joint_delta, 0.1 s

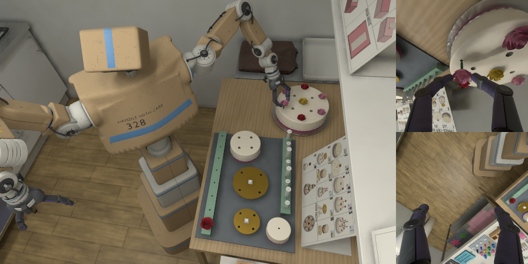R joints -7 146 16 101 -76 54 31, 306 -432 486, 0 0 -100, 0 100 0, 126, tips 0 -74 146, 0 74 147. L joints 67 123 -126 104 -2 5 -8, 132 650 143, 51 12 -85, -22 98 0, 35, tips 0 26 146, 0 -25 146. Torso joints 575. Base. Camera 863 -104 1322, -55 20 -81, 48 87 -11

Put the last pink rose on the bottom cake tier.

L517486470487516496497485t500489497i500516495 B500500500
